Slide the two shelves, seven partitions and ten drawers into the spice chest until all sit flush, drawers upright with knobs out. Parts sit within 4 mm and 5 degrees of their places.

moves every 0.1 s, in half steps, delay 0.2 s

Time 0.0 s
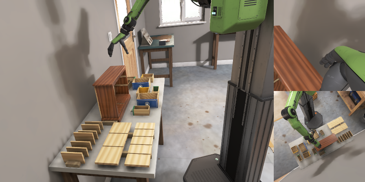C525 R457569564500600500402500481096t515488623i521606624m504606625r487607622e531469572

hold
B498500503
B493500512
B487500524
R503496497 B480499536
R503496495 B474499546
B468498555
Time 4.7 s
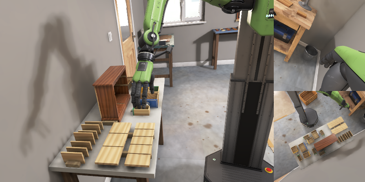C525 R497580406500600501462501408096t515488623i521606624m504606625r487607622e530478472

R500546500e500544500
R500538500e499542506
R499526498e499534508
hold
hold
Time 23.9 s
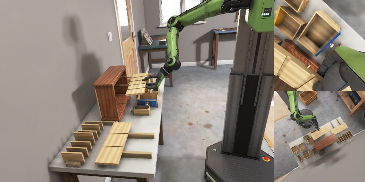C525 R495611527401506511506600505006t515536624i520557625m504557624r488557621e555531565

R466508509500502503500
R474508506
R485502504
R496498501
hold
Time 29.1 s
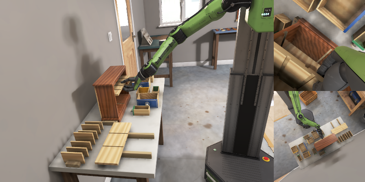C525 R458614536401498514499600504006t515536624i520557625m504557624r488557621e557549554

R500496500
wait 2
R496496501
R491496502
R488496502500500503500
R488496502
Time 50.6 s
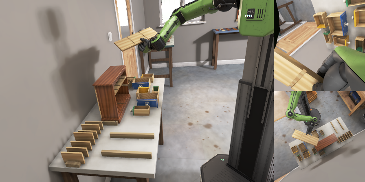C525 R497554574448459575493589545005t515534624i520555625m505553625r488556621e564521573

R503500500
R502506499e500508500
R500520497e500522500
R499534498e500536500
R500544500e500544500
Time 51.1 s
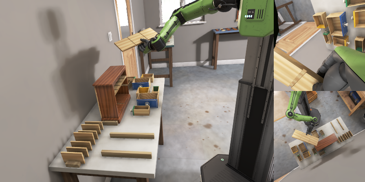C525 R498556574448459575493589545005t515534624i520555625m505553625r488556621e564522573

R500552500e503546500
R500552500e503546500
R500548497e500546500
R499546496e500544500
R500546497e500544500
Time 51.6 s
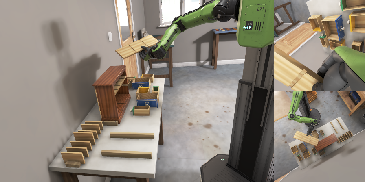C525 R498569574447459575493590544005t515534624i520555625m505553625r488556621e564534573

R500544497e500544500
R500542497e500544500
R499544498e500544500
R499540498e499542498
R500530497e497538500
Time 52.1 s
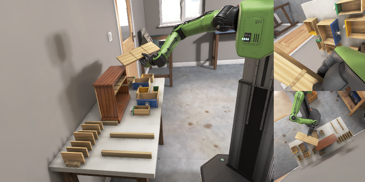C525 R498582574447460575493590544005t515534624i520555625m505553625r488556621e564546573

R500514497e497522500
hold
hold
hold
hold
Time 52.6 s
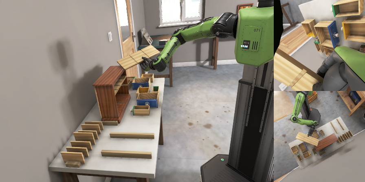C525 R497587574448459575493589545005t515534624i520555625m505553625r488556621e564554573

R500498497
R508496481499494498500
R514494460496488498500
R521492442495482497500
R526490430492478493500
R531490424491476492500
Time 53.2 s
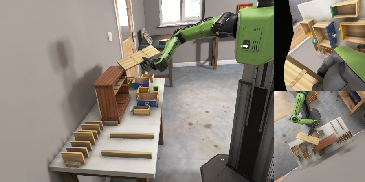C525 R499587570444460573492590543005t515534624i520555625m505553625r488556621e564553573

R533492422488474492500
R532498425487470490500
R532502428487468487500
R527510432487468487500
R520518438486470486500
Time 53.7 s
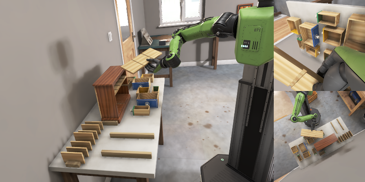C525 R506586549425473561491595531005t515534624i520555625m505553625r488556621e564554573

R507526448487472487500
R499532457488476489500
R491538466490480490500
R485542471490482490500
R480544478491484492500
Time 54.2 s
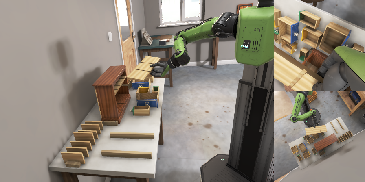C525 R509592533409490541497598517005t515534624i520555625m505553625r488556621e567558574

R477546485491486495500
R477550490491488495500
R477550493492488493500
R476550499493490495500
R477550503493492495500
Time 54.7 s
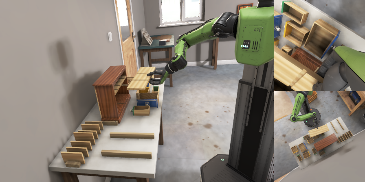C525 R503605528404500528502600508005t515534624i520555625m505553625r488556621e572564574

R477550506495494497500
R479550509495494497500
R480550513495494497500
R478548515496494498500
R472540513497496500500
